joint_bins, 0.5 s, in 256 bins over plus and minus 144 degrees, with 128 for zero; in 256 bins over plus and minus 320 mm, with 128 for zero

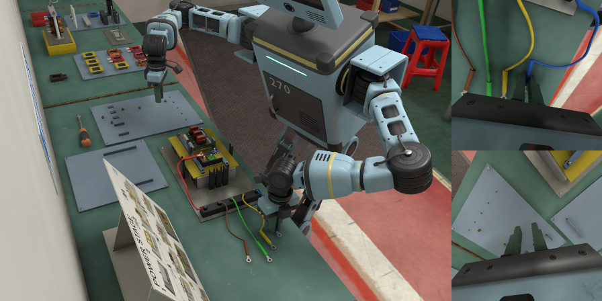R joints 117 79 -94 121 90 -89 -90, 397 -388 145, -1 -1 -100, 74 67 -1, 22. L joints 107 54 -108 116 -105 71 141, 423 255 6, 0 0 -100, -97 25 0, 8. Torso joints 430. Base. Camera 1088 751 911, -53 -59 -61, -76 65 3

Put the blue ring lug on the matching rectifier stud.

128 128 128 128 128 128 128 50 133 125 130 134 132 133 123 0 129 128 128 128
